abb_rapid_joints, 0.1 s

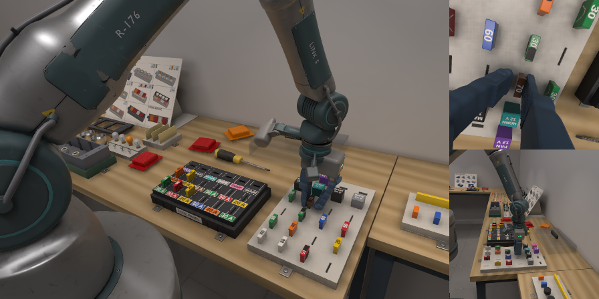R joints 42 48 106 8 27 -28, 430 -339 13, 2 7 -100, 37 93 7, 18. Torso joints 287. Base. Camera -175 -318 504, 84 24 -49, 23 -97 -9
MoveAbsJ [42.1,48.3,106.0,8.3,27.5,-27.9], vmax, fine, tool0;
g_MoveTo 18.4;
Set_torso [287.3];
Set_base [0.0,0.0,0.0];

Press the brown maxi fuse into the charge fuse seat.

MoveAbsJ [42.0,48.4,105.9,8.3,27.6,-27.8], vmax, fine, tool0;
g_MoveTo 0.4;
